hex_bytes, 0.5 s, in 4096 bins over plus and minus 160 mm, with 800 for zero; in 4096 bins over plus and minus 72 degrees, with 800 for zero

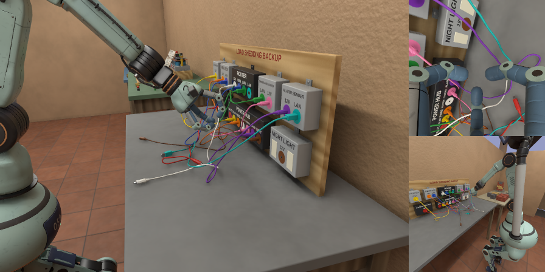R 25 252 773, 73 68 -3, -68 73 7, 27, tips 0 -22 132, 19 11 132, -19 11 132. Base. Camera 424, -1 35 93, 100 4 0

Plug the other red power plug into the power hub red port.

508DE37417B48EE8FCD01800800800800800800800800800800800800
